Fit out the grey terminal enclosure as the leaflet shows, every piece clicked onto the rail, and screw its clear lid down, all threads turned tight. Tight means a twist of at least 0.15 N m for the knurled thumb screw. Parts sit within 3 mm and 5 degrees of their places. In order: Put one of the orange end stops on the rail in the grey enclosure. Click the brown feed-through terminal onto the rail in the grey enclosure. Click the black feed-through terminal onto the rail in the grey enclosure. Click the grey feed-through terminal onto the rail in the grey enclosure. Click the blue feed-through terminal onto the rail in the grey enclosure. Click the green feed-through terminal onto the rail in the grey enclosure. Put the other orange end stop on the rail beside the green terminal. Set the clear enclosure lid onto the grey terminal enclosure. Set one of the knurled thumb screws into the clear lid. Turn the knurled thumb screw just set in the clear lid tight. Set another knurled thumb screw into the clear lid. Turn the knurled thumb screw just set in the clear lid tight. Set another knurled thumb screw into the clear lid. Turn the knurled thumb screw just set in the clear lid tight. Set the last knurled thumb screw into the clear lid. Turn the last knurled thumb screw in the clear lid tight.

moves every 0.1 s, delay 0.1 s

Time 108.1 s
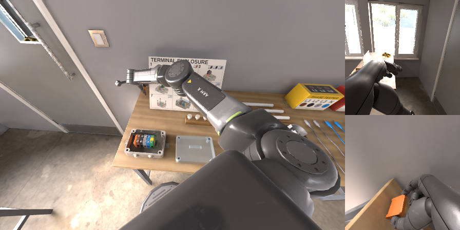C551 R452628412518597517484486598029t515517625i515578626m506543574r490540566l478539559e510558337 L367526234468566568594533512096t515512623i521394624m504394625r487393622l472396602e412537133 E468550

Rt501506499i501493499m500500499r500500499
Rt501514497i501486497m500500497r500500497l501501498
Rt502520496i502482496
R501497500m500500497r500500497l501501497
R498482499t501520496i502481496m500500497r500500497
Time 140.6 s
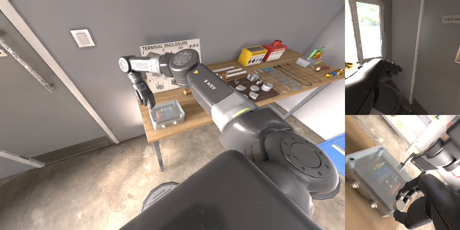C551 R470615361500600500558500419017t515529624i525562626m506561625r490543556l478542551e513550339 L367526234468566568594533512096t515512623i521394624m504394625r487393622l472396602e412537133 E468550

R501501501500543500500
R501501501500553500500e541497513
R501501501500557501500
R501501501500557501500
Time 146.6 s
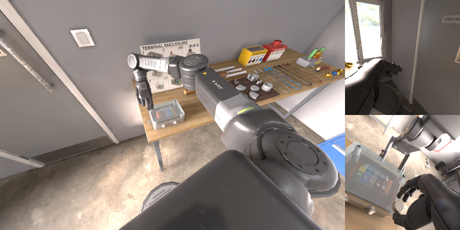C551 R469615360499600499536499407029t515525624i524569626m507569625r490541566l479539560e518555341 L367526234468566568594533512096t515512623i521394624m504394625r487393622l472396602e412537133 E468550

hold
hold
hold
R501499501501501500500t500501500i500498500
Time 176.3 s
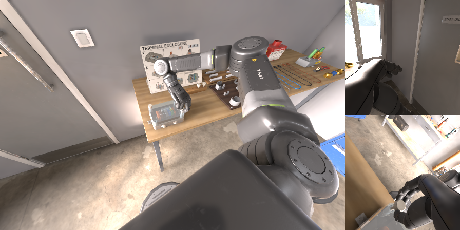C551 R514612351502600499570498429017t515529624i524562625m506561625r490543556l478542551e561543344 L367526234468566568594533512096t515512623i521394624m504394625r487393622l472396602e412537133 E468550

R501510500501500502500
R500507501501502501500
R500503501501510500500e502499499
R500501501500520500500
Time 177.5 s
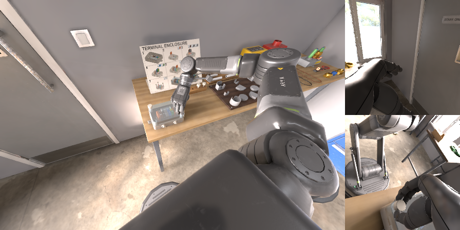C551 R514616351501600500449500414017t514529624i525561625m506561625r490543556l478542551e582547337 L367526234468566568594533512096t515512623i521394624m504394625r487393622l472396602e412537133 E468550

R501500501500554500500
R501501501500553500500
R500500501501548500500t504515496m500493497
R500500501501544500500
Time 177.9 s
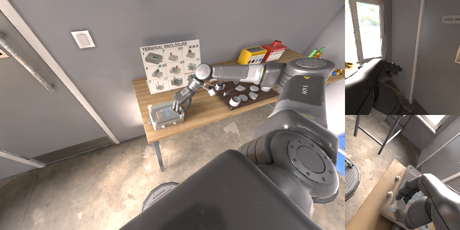C551 R514617351501600500404501472017t514530624i525562625m506562625r490543556l478542551e599549326 L367527234468566568594533512096t515512623i521394624m504394625r487393622l472396602e412538133 E468550

R500500501500540500500
R500500500500536501500
R500500500500533500500
R500500500500532500500
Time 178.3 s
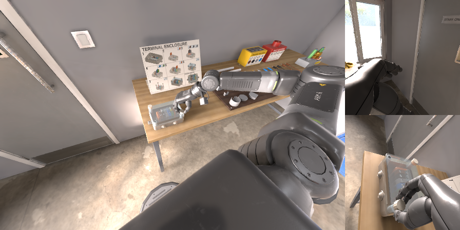C551 R514617351500600500404500527017t515530624i525562625m507562625r490543556l478542551e606551318 L367527234468566568594533512096t515512623i521394624m504394625r487393622l472396602e412537133 E468550

R500500500500532499500
R500500500500533499500
R500500500500536499500
R500500500501539500500e486496515 Le501500500
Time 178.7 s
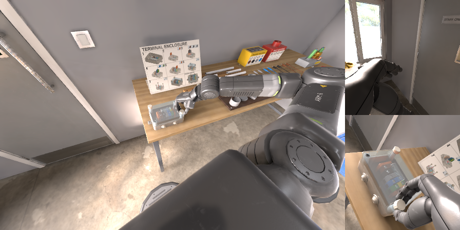C551 R514617351500600499425501567017t515530624i525562625m507562625r490543556l478542551e607551317 L367527234468566568594533512096t515512623i521394624m504394625r487393622l472396602e412537133 E468550

R500500500501542499500
R500500500501545499500
R500500500500550499500e456490536 Le501500500
R500500500500553499500 Le498503501
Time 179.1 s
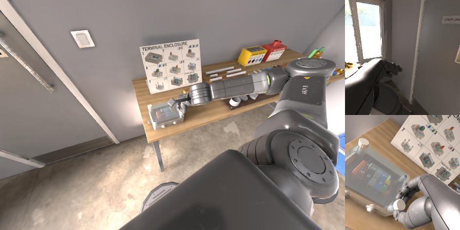C551 R514616351499600500478500597017t515530624i525562625m507562625r490543556l478542551e599549325 L367526234468566568594533512096t515512623i521394624m504394625r487393622l472396602e412537133 E468550

R500500501500553499500
R499500500501550499500
R499499500501533499500
R500499501500513499500
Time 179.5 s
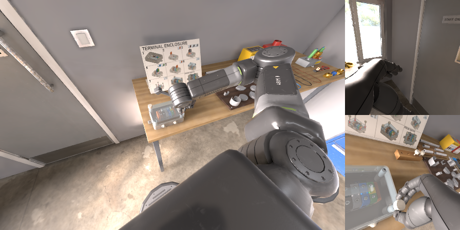C551 R514616351499600501547500588017t515530624i525562625m507562625r490543556l478542551e579547338 L367526234468566568594533512096t515512623i521394624m504394625r487393622l472396602e412537133 E468550

hold
hold
hold
R500498501500499499500t501507498i499495499m500497499
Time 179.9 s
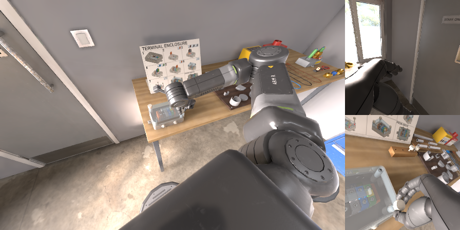C551 R514616351500600500551500586017t516530624i525562625m507562625r490543556l478542551e576547340 L367526234468566568594533512096t515512623i521394624m504394625r487393622l472396602e411537133 E468550

R500497502500496499500t499500500i500499500m500499500
R500497502500489500500t500499500i500501500m500501500e510495495
R500498501500480501500t500499500i500502500m500502500
R500499501499465500500t500499500i500503500m500503500
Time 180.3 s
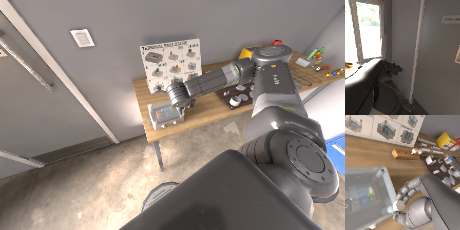C551 R514615351500600500542500591021t515527625i525563625m507563626r490543556l478542551e577546339 L367526234468566568594533512096t515512623i521394624m504394625r487393622l472396602e412537133 E468550

R500500501499451500500t500498500i500503500m500503500
R501500501500445500500t500496500i500504500m500505500r500500503l500499503
R501500501500444501500t500498500i499503500r500499504
R500499501500449501500r500498507l501498506
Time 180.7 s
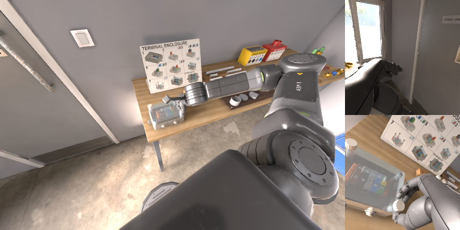C551 R514615351501600500475500597027t515525625i525567625m507567626r490543557l478541552e594548329 L367526234468566568594533512096t515512623i521394624m504394625r487393622l472396602e411537133 E468550

R499500501500454501500i499501500l500499503
R498500501499458501500r500501503l500500503
R498500502499460501500r500500502l500500502
R499499502500462501500r500500502
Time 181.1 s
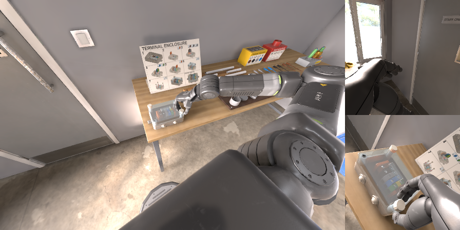C551 R514615351501600500422501562029t515524625i524569626m507569626r490541563l478540557e607551318 L367526234468566568594533512096t515512623i521394624m504394625r487393622l472396602e411537134 E468550

R500499501500462501500r500499503
R500500501500463500500r500499501l501500501e495495507
R499500501500461500500r500499501
R498500500500458500500
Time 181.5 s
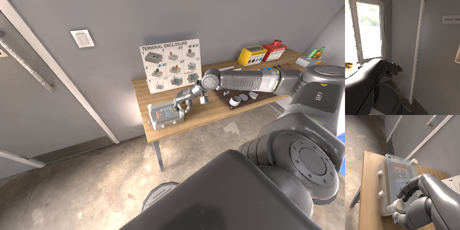C551 R514616352501600500401501514029t515524625i524569626m507569626r490540566l478540558e606551318 L367526234468566568594533512096t515512623i521394624m504394625r487393622l472396602e411538134 E468550

R498500499499455500500l500499501
R499500500499449500500
R499499500500444501500e464496530
R499499500500442501500
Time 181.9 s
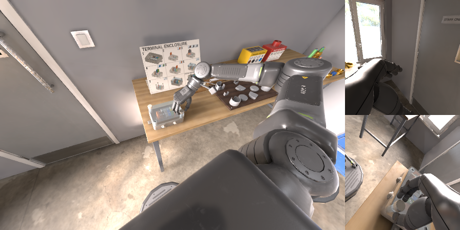C551 R514616351501600500414501449029t515524625i524569626m507569626r490540566l478539559e598550327 L367527234468566568594533512096t515512623i521394624m504394625r487393622l472396602e411537133 E468550

R499499500500442500500e456495528
R499500500500442500500
R500500500500442499500e456496520
R500500500500442499500e456492518
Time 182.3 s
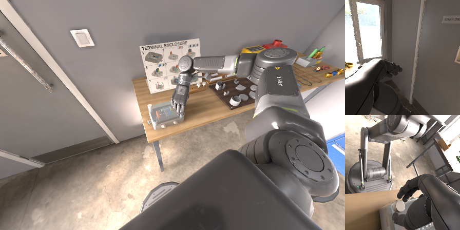C551 R514615350499600500479500402029t515524625i524569626m507569626r490540566l478539560e580547337 L367526234468566568594533512096t515512623i521394624m504394625r487393622l472396602e411537133 E468550

R500500501500442499500
R501500501500442499500e465492509
R501500501500451500500
R501499501501472500500
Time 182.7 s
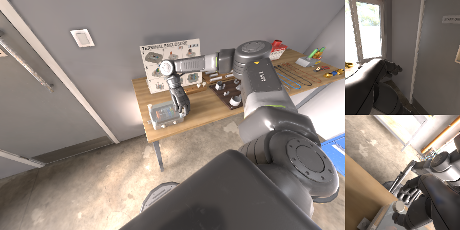C551 R514615350500600499557500418029t515524625i524569626m507569626r490540566l478539560e565545343 L367526234468566568594533512096t515512623i521394624m504394625r487393622l472396602e412537133 E468550

hold
hold
R500500501500500500500
Rt500503500i500498500m499498500
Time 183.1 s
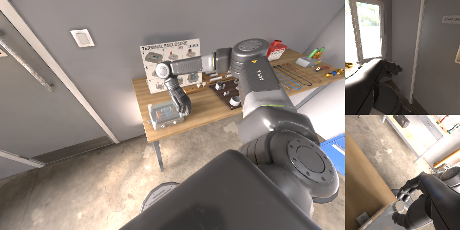C551 R514615351500600500569500427029t515524625i524569626m507569626r490540566l478539560e562544344 L367526234468566568594533512096t515512623i521394624m504394625r487393622l472396602e412537133 E468550

Rt500507500i500494500m499494500
R500500500500502500500m500494500
R500500500500503500500t500503500i500494500m500494500
R501500500500503500500t500500499i500494500m500494500
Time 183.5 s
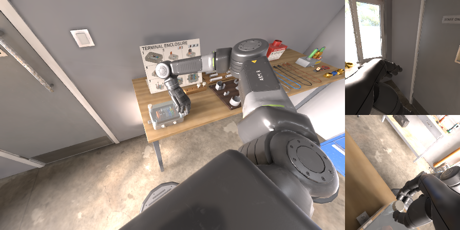C551 R514615350500600500568500427021t515528625i524564626m506564626r490540566l478539560e562544344 L367526234468566568594533512096t515512623i521394624m504394625r487393622l472396602e412537133 E468550

R501500500500502500500i500499500m500494500
R501500501500503500500t500505499i499498499m500499499
R500501501500510500500t501513497i499496498m500498498r500501499l501500499
R500501501500519500500t501516496i499494498m500497497r500500497l501500497
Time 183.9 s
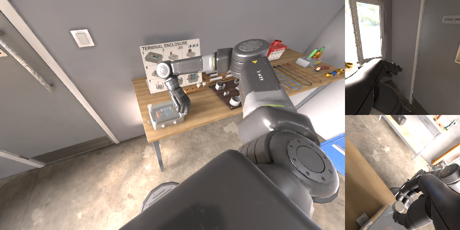C551 R514615350500600500564500424019t515527625i524562626m506561626r490540566l478539560e562544344 L367526234468566568594533512096t515512623i521394624m504394625r487393622l472396602e412537133 E468550

R500500501500533500500t502514497e514503498
R500500501500547500500t502515496m500495498r500500497
R500500501500555500500t503516496i499493498m500494498r500500497l501501497e533503491
R500500500500557501500t503517496i498492498r500500497
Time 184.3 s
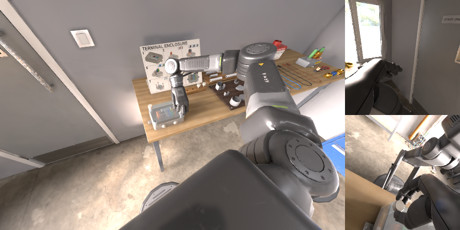C551 R514615351501600501517500401017t514529624i524562625m507561625r490540563l479539557e568546342 L367526234468566568594533512096t515512623i521394624m504394625r487393622l472396602e412537133 E468550

R500500500500557501500m499493497r500500497e543502483
R500500501500557500500r500500497l500500498
R500500501500556500500l500500498
R500501500500556501500
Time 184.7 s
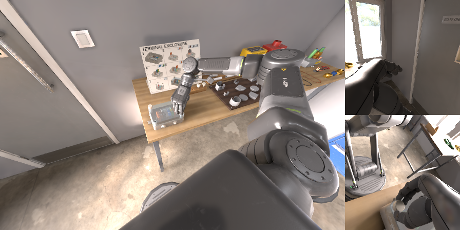C551 R513616351501600500440501420017t514529625i524562626m506561625r490540559l479540553e584547335 L367526234468566568594533512096t515512623i521394624m504394625r487393622l472396602e412537133 E468550

R500501500501555501500i499491497r500501498l500501498
R500501500501552500500
R500501501500548500500
R500500501500542500500t504516495r499501499l500501499
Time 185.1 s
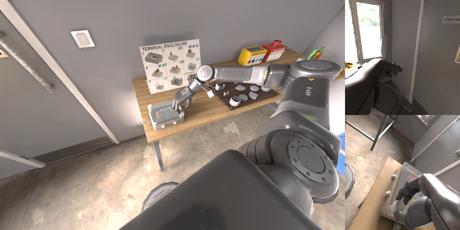C551 R514616351501600500401501484017t514530625i524562626m506561625r491541557l479541551e601550324 L367526234468566568594533512096t515512623i521394624m504394625r487393622l472396602e411538133 E468550

R500500500501538500500
R500501500501536500500
R500501500501535500500t504516495r500502499
R500501500501534500500
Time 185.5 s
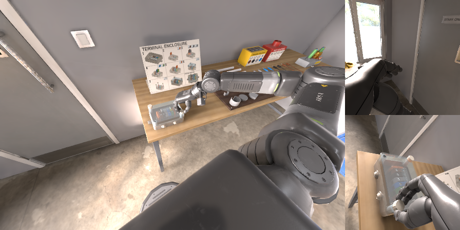C551 R514616351500600499407501537017t514530625i524562626m506561625r490541556l478542551e607551317 L367526234468566568594533512096t515512623i521394624m504394625r487393622l472396602e411537133 E468550

R500500500501536500500
R500500500500538499500e490496511 Le501500500
R499501501500541499500
R499500501501546499500
